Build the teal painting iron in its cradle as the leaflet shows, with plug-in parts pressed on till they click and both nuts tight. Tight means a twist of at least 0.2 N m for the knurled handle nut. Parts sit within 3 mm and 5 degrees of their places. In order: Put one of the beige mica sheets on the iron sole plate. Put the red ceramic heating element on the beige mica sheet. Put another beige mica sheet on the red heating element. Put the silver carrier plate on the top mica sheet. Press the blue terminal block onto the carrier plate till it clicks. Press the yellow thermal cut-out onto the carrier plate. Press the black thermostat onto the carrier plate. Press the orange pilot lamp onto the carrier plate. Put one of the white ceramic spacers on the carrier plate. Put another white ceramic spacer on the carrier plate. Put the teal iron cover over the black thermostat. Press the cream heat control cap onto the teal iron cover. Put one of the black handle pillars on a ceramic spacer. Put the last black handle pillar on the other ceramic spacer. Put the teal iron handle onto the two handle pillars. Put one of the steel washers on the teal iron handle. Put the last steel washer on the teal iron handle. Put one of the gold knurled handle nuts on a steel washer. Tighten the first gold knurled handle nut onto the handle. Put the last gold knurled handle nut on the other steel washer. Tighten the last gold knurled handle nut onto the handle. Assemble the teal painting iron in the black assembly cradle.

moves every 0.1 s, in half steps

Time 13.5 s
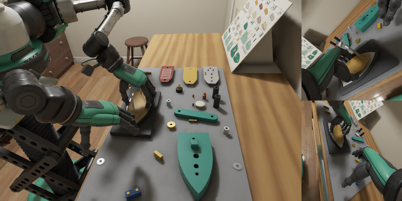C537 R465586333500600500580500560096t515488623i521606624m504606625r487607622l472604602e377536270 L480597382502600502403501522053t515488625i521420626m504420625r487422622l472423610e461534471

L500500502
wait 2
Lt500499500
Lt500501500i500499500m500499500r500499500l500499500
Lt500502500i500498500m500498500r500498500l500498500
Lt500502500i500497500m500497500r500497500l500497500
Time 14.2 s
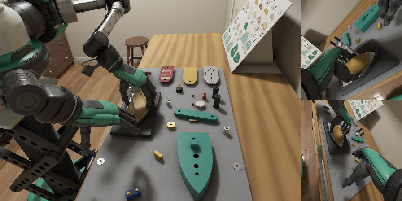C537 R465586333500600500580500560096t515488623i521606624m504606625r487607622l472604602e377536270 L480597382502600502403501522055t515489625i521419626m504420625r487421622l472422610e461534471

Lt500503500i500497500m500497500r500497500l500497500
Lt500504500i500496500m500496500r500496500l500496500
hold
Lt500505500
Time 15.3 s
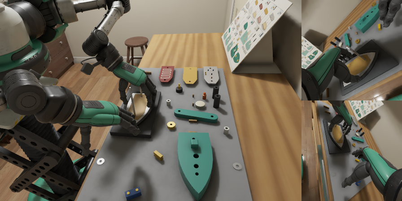C537 R465586333500600500580500560096t515488623i521606624m504606625r487607622l472604602e377536270 L480595382502600502403501522067t515497624i521413626m504415625r487416622l472417610e461534472

Lt500496500i500501500r500498500l501498500
Ll501497500
Lt500496500l500498500
hold
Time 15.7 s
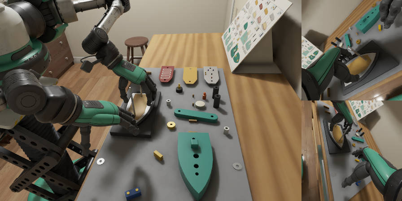C537 R465586333500600500580500560096t515488623i521606624m504606625r487607622l472604602e377536270 L480594383502600502403501522063t515492624i521414626m504415625r487414622l472412610e461533472

Lt500501500i500497500m500498500r500501500
Lt500508501i501491501m500493501r500516496l501507501
L500500500t500515500i502484500m501486501r501539477l505532495
Lt500517499i503485499m502483500r502541458l507548474
Lt500512498i502490498m502486499r504527455l505539455
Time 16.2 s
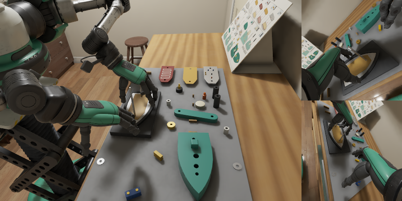C537 R465586333500600500580500560096t515488623i521606624m504606625r487607622l472604602e377536270 L480594382502600502402501522091t515506625i523399626m505402627r488451600l476445604e461533472

Lr502509470l503517459
Ll500500477
Ll500497492
L500496500t500493501i500503501m500502500r500500495l500499496
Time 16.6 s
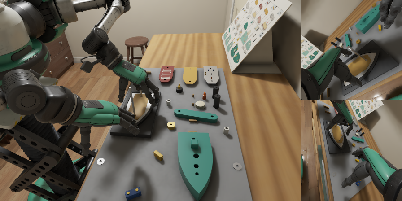C537 R465586333500600500580500560096t515488623i521606624m504606625r487607622l472604602e377536270 L480594382502600502403501522096t515512623i524396625m506394625r490460570l478461562e461533472

L500480500t500488502i500509501m500508500
L500458502t500485501i500512500m500512500
L507434513t500489500i500510499m500512500e492466518
L514422532t500497500i500503500m500510500e484460535
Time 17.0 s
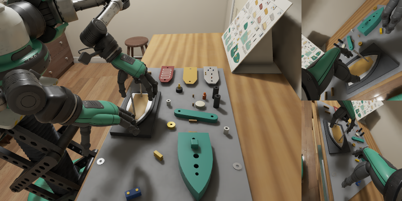C537 R465586333500600500580500560096t515488623i521606624m504606625r487607622l472604602e377536270 L480587383502600502402501522075t515497625i523408625m506405625r490460566l478461560e460530474

L526434557502498500500t500498500i500503500m500505500
L536456580i500503500m500503500
L543482592
L545498594500498500500
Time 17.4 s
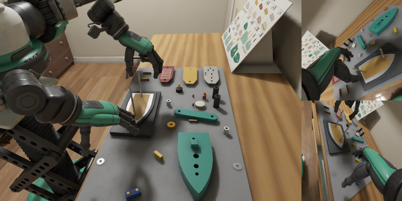C537 R465586333500600500580500560096t515488623i521606624m504606625r487607622l472604602e377536270 L487577398502600502402501521069t515495625i523412625m506411625r490460566l478461560e454527488

L545512594502496500500e453512571
L544520594e450512566
L543524592502498500500e448516564
L543530591502498500500e451520553
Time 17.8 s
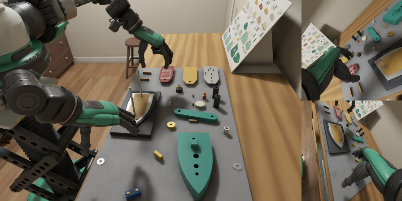C537 R465586333500600500580500560096t515488623i521606624m504606625r487607622l472604602e377536270 L496580418502600503402501520069t515495625i523412625m506411625r490460566l478461560e443530503

L540538587502496500500
L536544582
L530544565
L522544546500498500500
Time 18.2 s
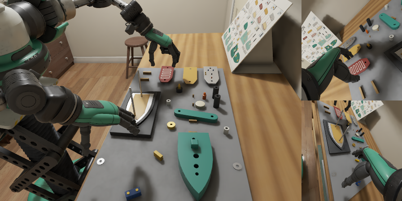C537 R465586333500600500580500560096t515488623i521606624m504606625r487607622l472604602e377536270 L504589435502600504402501518069t515495625i523412625m506411625r490460566l478461560e435535511

L512538524
L504528509
L500514502
hold
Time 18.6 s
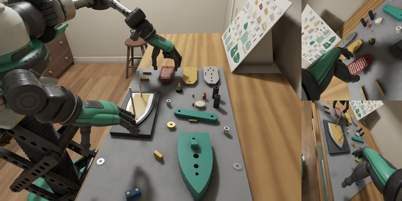C537 R465586333500600500580500560096t515488623i521606624m504606625r487607622l472604602e377536270 L505595438501600504402501517069t515495625i523412625m506411625r490460566l478461560e434537511

hold
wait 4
L501508498
L503516497
L501520498
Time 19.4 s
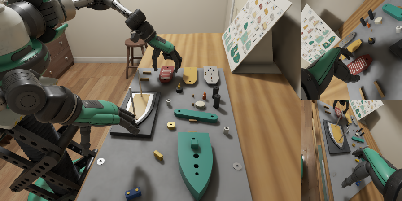C537 R465586333500600500580500560096t515488623i521606624m504606625r487607622l472604602e377536270 L506597437502600504402501517069t515495625i523412625m506411625r490460566l478461560e434537511

L502520500
L500516500
L500512500
L500506500
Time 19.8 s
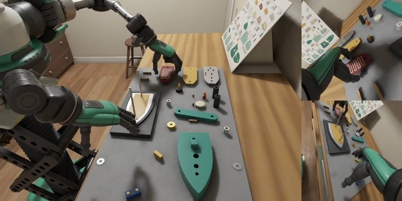C537 R465586333500600500580500560096t515488623i521606624m504606625r487607622l472604602e377536270 L506600437502600504401501517069t515495625i523412625m506411625r490460566l478461560e435538511

hold
hold
Lt500499500i500503500m500503500
Lt500496500i500505500m500505500
Li500505500m500505500
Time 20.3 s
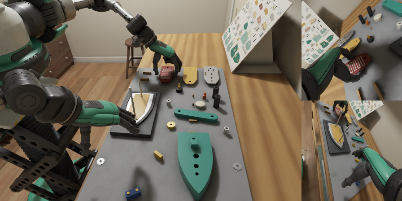C537 R465586333500600500580500560096t515488623i521606624m504606625r487607622l472604602e377536270 L506600437502600504402501517063t515493625i523415625m506414625r490460566l478461560e435538511

Li500505500m500505500
Lt500497500i500505500m500505500
Lt500497500i500505500m500505500
Lt500496500i500505500m500505500
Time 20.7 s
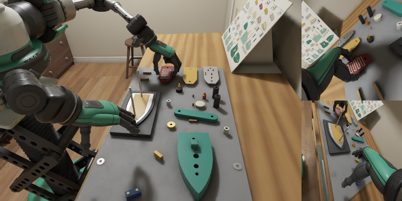C537 R465586333500600500580500560096t515488623i521606624m504606625r487607622l472604602e377536270 L506600437502600504401501517054t515490625i523420625m506420626r490460566l478461560e435538511

Lt500496500i500505500m500505500
Lt500499500i500501500m500501500
Lt500495500i500501500m500502499r500500499l501500499
Lt500490499i500503499m500503498r500500497l501500497
Lt500487499i500505500m500505499
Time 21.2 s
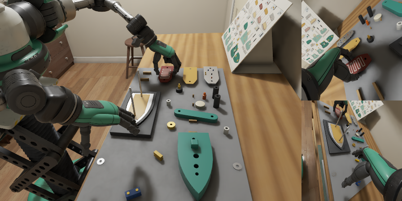C537 R465586333500600500580500560096t515488623i521606624m504606625r487607622l472604602e377536270 L506600437502600504401501517052t515489625i524422625m506421625r490460564l479461558e435538511

L500496500t500489499m500505499r500500497l501500497
L500482500t501488499i499507499m500507499r500500497l501500497
L500460498
L493436489r500500497l500500498e501476498
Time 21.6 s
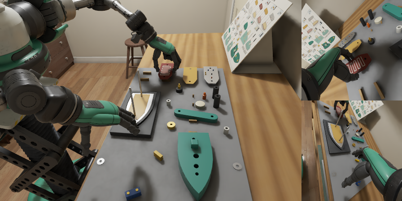C537 R465586333500600500580500560096t515488623i521606624m504606625r487607622l472604602e377536270 L506595437502600504401501517051t515489625i523422625m506422625r490460561l479461555e434537511

L488418476r500500497l500500498
L479414456
L471422439r500499498l500499498
L466430428
